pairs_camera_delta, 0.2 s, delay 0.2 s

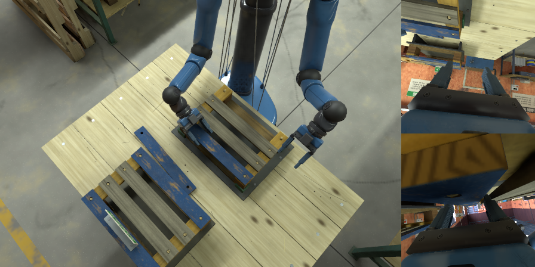R 10 13 1313, 58 76 29, 71 -65 27, 71. L 324 87 1111, -58 73 36, 67 68 -29, 69. Base. Camera 1328, 0 -39 -92

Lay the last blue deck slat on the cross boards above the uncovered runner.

R: position x=+0 y=-2 z=-5 rotation rx=+0.2 ry=+0.0 rz=+0.0 grip=+1 | L: position x=+0 y=+0 z=+0 | base forward=+0 left=+0 turn_left=+0.0
